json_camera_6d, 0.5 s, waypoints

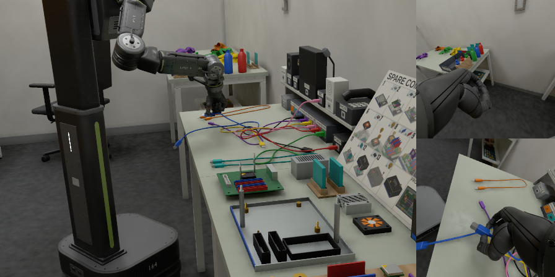R 8 -77 1782, -19 98 8, 39 0 92, 2, tips 15 29 89, 15 49 92, 6 38 53, -8 34 48, -18 35 43. L -385 -467 2409, 45 89 -3, -60 27 -76, 0, tips 14 -36 90, 16 -46 92, 5 -37 57, -8 -35 51, -18 -34 46. Base. Camera 519, -6 -95 -30
{"right": {"position": [0.008, -0.077, 1.782], "rotation": [-0.900, -0.212, 0.382, 0.391, 0.000, 0.920], "gripper": 0.002, "thumb": [0.015, 0.029, 0.089], "index": [0.015, 0.049, 0.092], "middle": [0.006, 0.038, 0.053], "ring": [-0.008, 0.034, 0.048], "little": [-0.018, 0.035, 0.043]}, "left": {"position": [-0.385, -0.467, 2.409], "rotation": [0.667, -0.356, -0.654, -0.597, 0.270, -0.755], "gripper": 0.000, "thumb": [0.014, -0.036, 0.090], "index": [0.016, -0.046, 0.092], "middle": [0.005, -0.037, 0.057], "ring": [-0.008, -0.035, 0.051], "little": [-0.018, -0.034, 0.046]}, "base": [0.000, 0.000, 0.000]}

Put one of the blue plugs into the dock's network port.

{"right": {"position": [0.031, -0.101, 1.830], "rotation": [-0.539, -0.503, 0.675, 0.812, -0.101, 0.574], "gripper": 0.000, "thumb": [0.018, 0.051, 0.074], "index": [0.021, 0.026, 0.073], "middle": [0.006, 0.037, 0.053], "ring": [-0.008, 0.035, 0.047], "little": [-0.018, 0.035, 0.043]}, "left": {"position": [-0.385, -0.467, 2.409], "rotation": [0.666, -0.357, -0.655, -0.597, 0.271, -0.755], "gripper": 0.000, "thumb": [0.015, -0.038, 0.089], "index": [0.016, -0.044, 0.091], "middle": [0.005, -0.037, 0.057], "ring": [-0.008, -0.035, 0.051], "little": [-0.018, -0.034, 0.046]}, "base": [0.000, 0.000, 0.000]}
